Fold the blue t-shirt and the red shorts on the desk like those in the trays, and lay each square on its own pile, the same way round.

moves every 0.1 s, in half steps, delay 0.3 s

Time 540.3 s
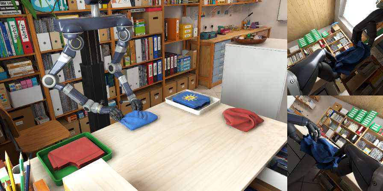C523 R452679579563574477570433474022t515528625i521564626m504566626r487560622l472562610e338611600 L479680603520551417488586550036t516474624i521435626m504411625r487434622l472440609e431622699

R502498504t500504500m500495500r500494500l500494500 L498496501t500496500i500506500r500506500l500506500
R502498504t500506500i500493500m500494500r500494499l500494500 L499496503t500495500i500507500r500506500
R502498504t500507499i500492499m501494499r500494499l500495499 L499496503t500495500i500508499r501506500
R502498504t500508499i500491498m501493499 L500498500t500495499i500509498r501507499
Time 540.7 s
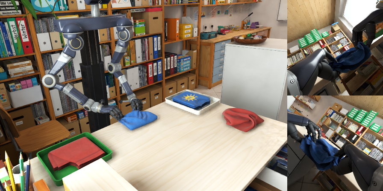C523 R452678579563574477570433474012t515532625i521558626m504561626r487554622l472556610e338611600 L479679602520551417488586550030t515470625i521440626m504411625r487440622l472447609e431621700

Rt499503499i499495498m500493499 Lt500494499i500509498r501508499
Rm500493499 Lt500497499i499504499r500503499l500497500
Rm500492499 Lt501484495i498511496m500504500r500489499l500482500
Rt501515496i499493497m501496497 Lt503472489i498517493m500508500r500490499l500484500
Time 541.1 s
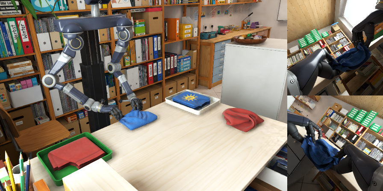C523 R453677579563574477570433474007t516533626i522553627m504556627r487547622l472549609e338611601 L479678602520551417488586550024t515467625i522445627m504411625r487445623l472451609e430621700

Rt502527491i499487495m501493495 L499502503t504464484i498520491m500510499
Rt504538484i498481492m501490494 Li498521490m500508499
Rt504539483i498480491m501489495 Lt504467484i496522490m500505499r500502499l500501500
Li496525489l500502500
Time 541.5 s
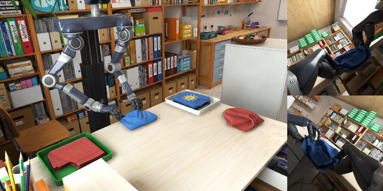C523 R453677579563574477569433474006t515532626i521551626m504554627r487547621l472549609e338611601 L478678602520551416488586550018t515465624i522447626m504416625r487437622l472436610e430621700

Lt505470486m500502500
Rm500488494 Ll500501500
Ri498477490 Li496527489r501503500l500501500
Lt505471485i496528488m500501500l500502500
Lt506470485m500501500r500504500
